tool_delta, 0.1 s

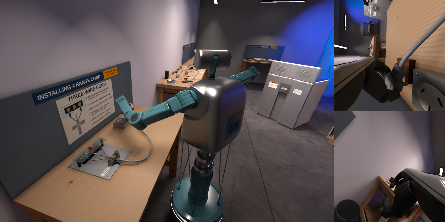R 439 591 1548, -45 76 47, -39 -64 66, 18, tips 17 23 106, 17 70 108, 6 44 75. L -325 624 1209, -47 79 40, -66 -1 -75, 45, tips 15 -18 124, 24 -79 125, 6 -76 125. Base. Camera 723, 2 45 90, 100 -4 0

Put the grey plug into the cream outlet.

R500500500500500500501t500500500i500500500m500500500 L506521496490502487485t503459486i498519496m499523492
